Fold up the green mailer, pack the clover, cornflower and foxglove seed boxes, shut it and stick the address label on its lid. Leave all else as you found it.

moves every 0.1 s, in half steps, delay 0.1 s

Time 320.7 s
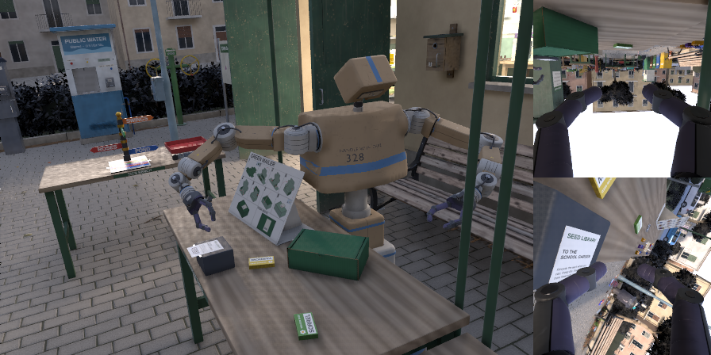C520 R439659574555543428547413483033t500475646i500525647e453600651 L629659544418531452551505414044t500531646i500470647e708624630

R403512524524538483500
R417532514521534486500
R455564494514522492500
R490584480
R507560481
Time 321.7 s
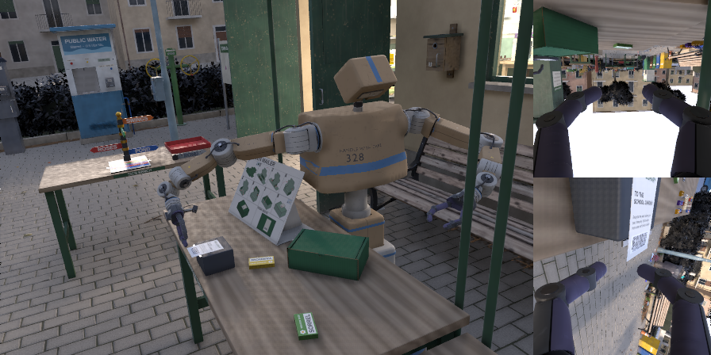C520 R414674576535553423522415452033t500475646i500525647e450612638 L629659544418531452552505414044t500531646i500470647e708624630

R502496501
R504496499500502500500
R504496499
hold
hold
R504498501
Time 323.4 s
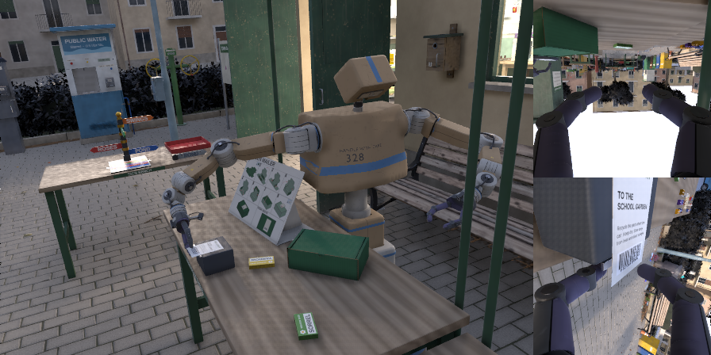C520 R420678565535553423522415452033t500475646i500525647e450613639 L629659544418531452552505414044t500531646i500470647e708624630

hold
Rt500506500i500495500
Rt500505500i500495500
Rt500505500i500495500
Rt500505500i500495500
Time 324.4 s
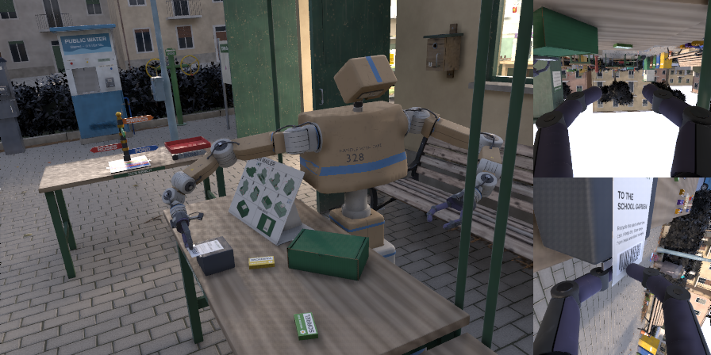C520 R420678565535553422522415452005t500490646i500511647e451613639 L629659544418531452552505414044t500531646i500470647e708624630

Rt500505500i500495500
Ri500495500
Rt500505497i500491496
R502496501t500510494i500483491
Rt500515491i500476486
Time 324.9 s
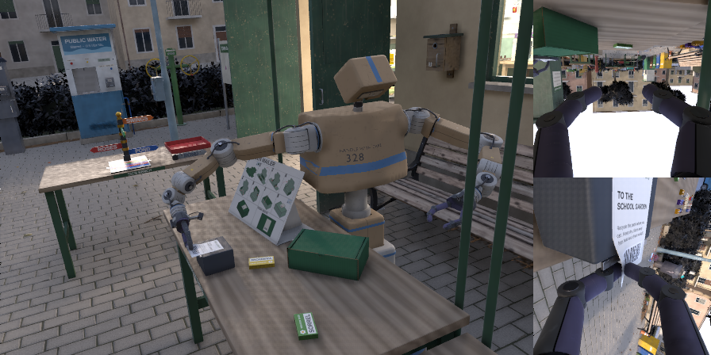C520 R420677565535553422522415452000t500494646i500508647e451613639 L629659544418531452552505414044t500531646i500470647e708624630

Ri500477487
Rt500515492
hold
Rt500514493
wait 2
R501490504
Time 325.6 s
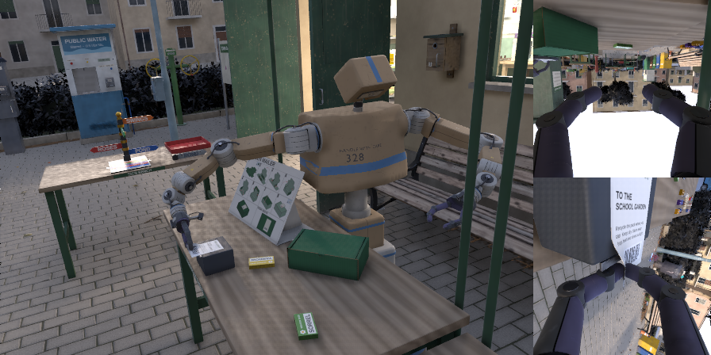C520 R420677564535553422522415452000t500496645i500507646e450613639 L629659544418531452552505414044t500531646i500470647e708624630

R501482504
R499478504
R499476504
R499472502
R500470500
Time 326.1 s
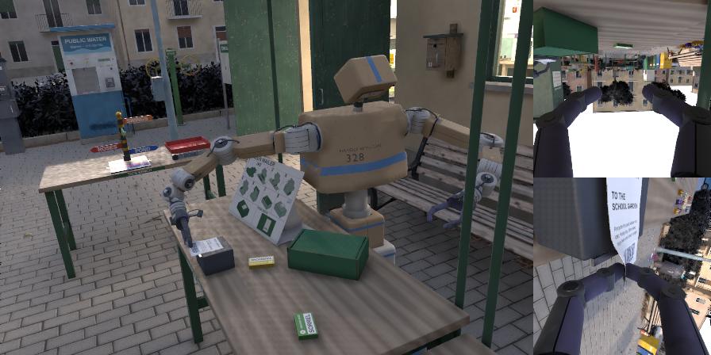C520 R420674565535553423522415452000t500496645i500507646e450610640 L629659544418531452552505414044t500531646i500470647e708624630

R502468499
R501464502
R498454501
R498448501
R496444501
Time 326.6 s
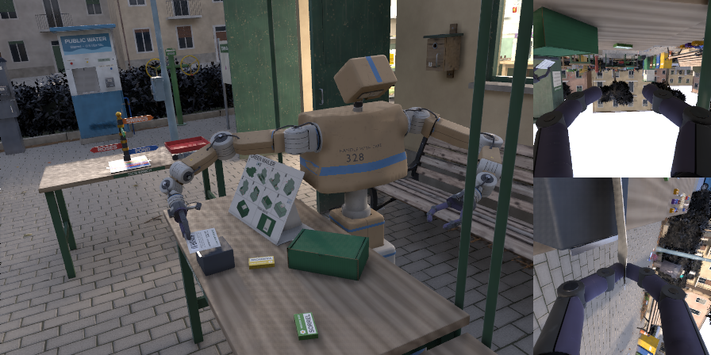C520 R419666564535553423522415452000t500496645i500507646e450605642 L629659544418531452552505414044t500531646i500470647e708624630

R496444501
R496444499
R498444499
R496442499
R496448501
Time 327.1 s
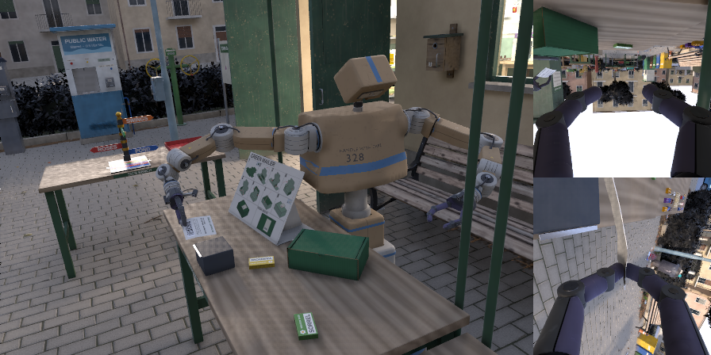C520 R418653564535553423522415452000t500496645i500507646e451597643 L629659544418531452552505414044t500531646i500470647e708624630

R498466501
R501486502
hold
hold
hold
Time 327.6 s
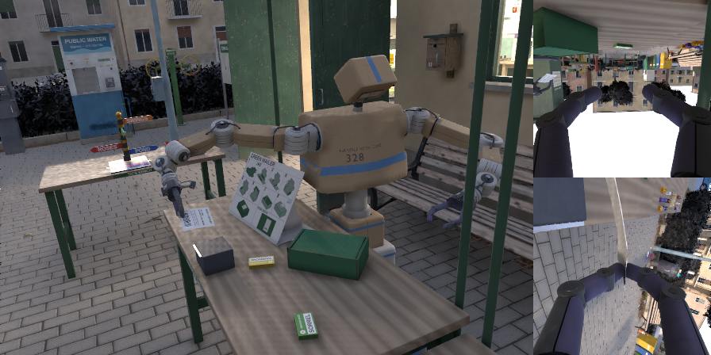C520 R417645563535553423522415452000t500496645i500507646e451594642 L629659544418531452552505414044t500531646i500470647e708624630

R545500496498492499500
R586504489497486497500
R606504486497482497500
R610504485495480497500
R610506485495478497500
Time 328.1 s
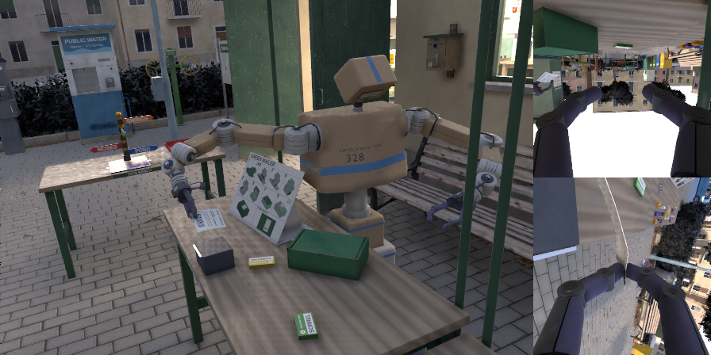C520 R431646561541551425524414455000t500496645i500507646e453594649 L629659544418531452552505414044t500531646i500470647e708624630

R608506485497478497500
R606506486497480497500
R604506486496480495500
R608504485496480495500e498510499
R608504485497480497500
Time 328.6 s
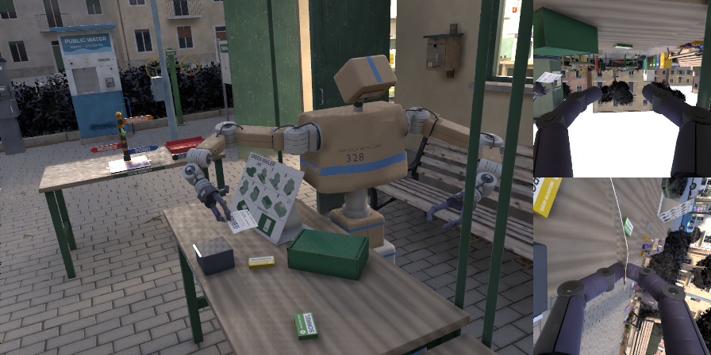C520 R460649557556547432529412463000t500496645i500507646e454598653 L629659544418531452551505414044t500531646i500470647e708624630

R608506485497480497500
R606506486495480495500
R608506485495480495500
R604504486497480497500
R604504486497480497500
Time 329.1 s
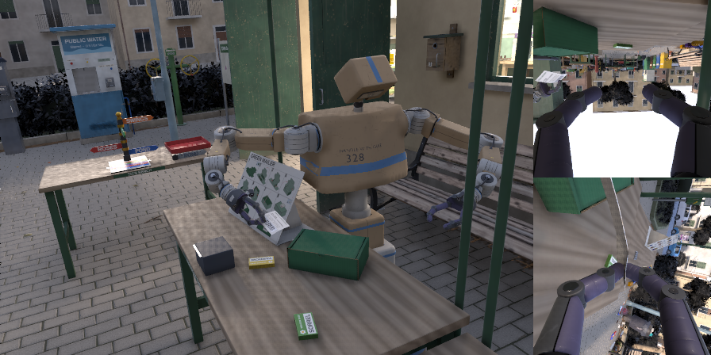C520 R486651553568543440532410470000t500496645i500507646e452602649 L629659544418531452552505414044t500531646i500470647e708624630

R603506484497480497500
R605506484495480497500
R606506486495482497500e490522434
R604504486497482497500
R596504486497482497500
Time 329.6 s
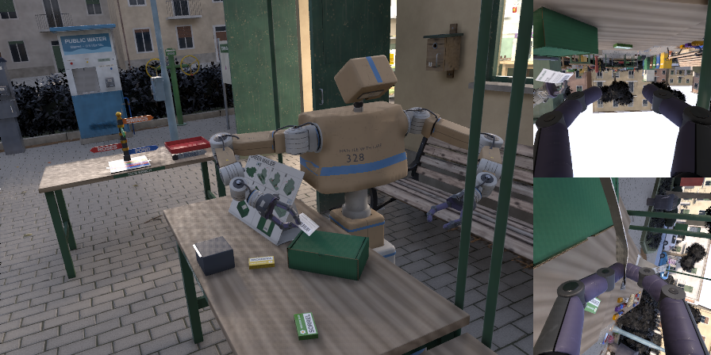C520 R514653548579540453534408479000t500496645i500507646e450607635 L629659544418531452552505414044t500531646i500470647e708625630

R561502494498488499500
R523500500
hold
hold
hold
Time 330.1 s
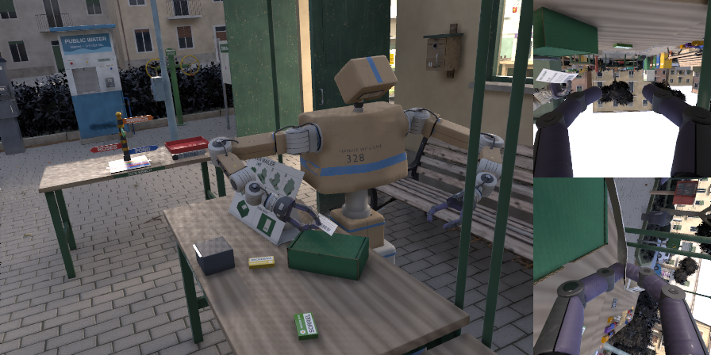C520 R530654546584538460534407484000t500496645i500507646e449608624 L629659544418531452551505414044t500531646i500470647e708625630

hold
Le494512500
L501494502e486532504
Le483538505
Le484532502
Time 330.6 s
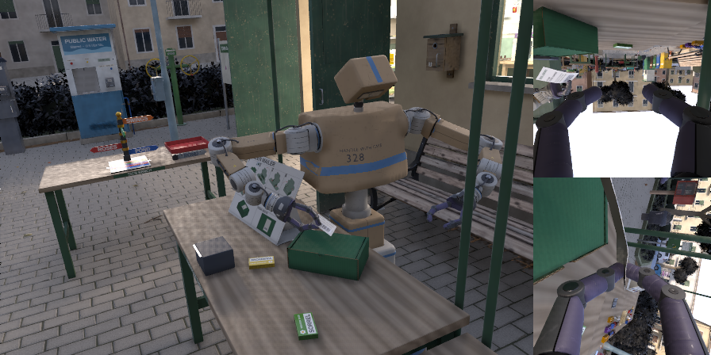C520 R530654546584537460534407484000t500496645i500507646e449607624 L629658544418531452551505414044t500531646i500470647e707628630

hold
Rt500513493i500477487
L501496504
hold
hold
R502496501
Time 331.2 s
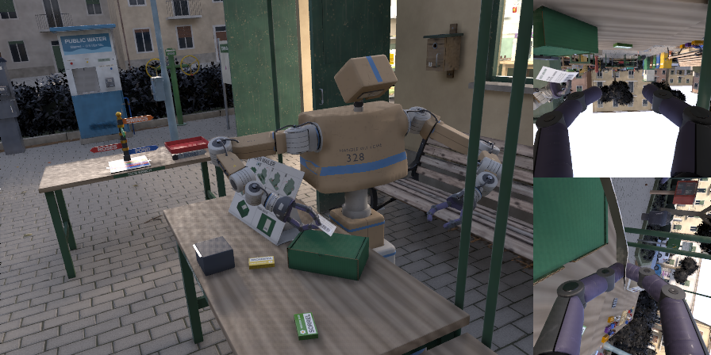C520 R530654546584538460534407484000t500496645i500507646e449607624 L629658544418531452552505414044t500531646i500470647e705632631

R504496501 B500500498
R506496498500498500500 B500501496
R508496498 B500501494
R512496497500496500500 B501501493
R514496496 B501501492
R512498492500496500500 B501502490
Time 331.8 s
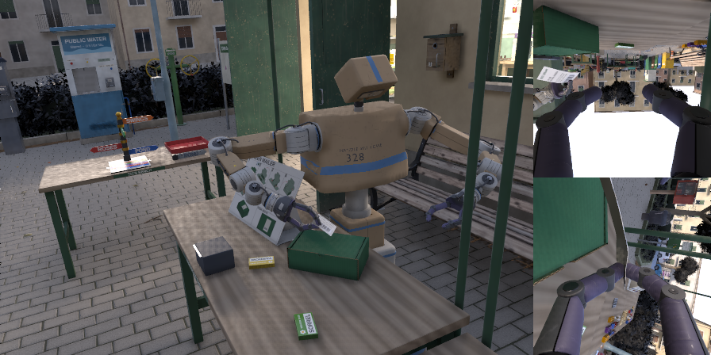C520 R530654546584538461534407484000t500496645i500507646e449607624 L628658543417531453550505414044t500531646i500470647e705632629

R515496494500496500500 B500502489
R517496493498494501500 B500502487
R518496491498494501500 B501502486
R520498490500494500500 B501502485
R524498489500494500500 B501502484
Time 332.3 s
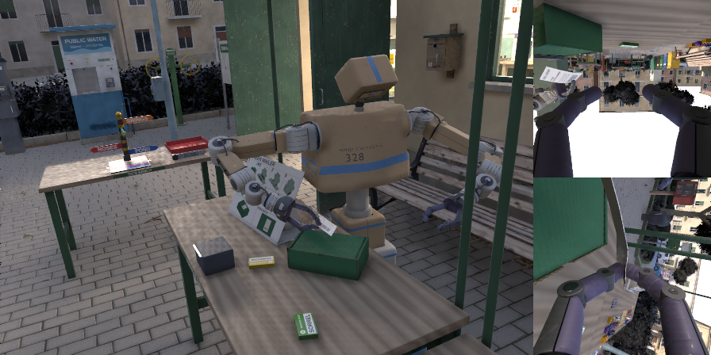C520 R530654546584537461534407485000t500496645i500507646e449607624 L624658542415531457546504412044t500531646i500470647e705632624

R524496489500492500500 B501503482
R524496487500492500500 B501503481
R525496487500492500500 B501503480
R525496487500492500500 B502503480
R527496486500492500500 B502503479
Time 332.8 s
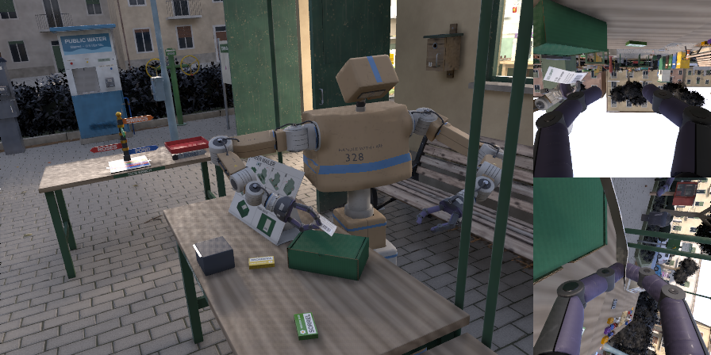C520 R530654546584537461534407484000t500496645i500507646e450606623 L617658539413531463541505409044t500531646i500470647e704632616

R531498483500492500500 B501503478
R531498485500492500500 B501504477
R529496486498490501500 B501504476
R533496483498490501500 B502504475
R533496483500490500500 B502504475
